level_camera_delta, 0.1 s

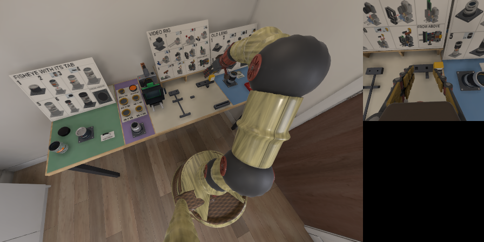R 197 565 692, -21 84 51, 92 0 38, 56. Base. Camera 714, 0 87 49, 100 0 0

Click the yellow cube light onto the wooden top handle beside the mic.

R541521516503501501500 B500500500
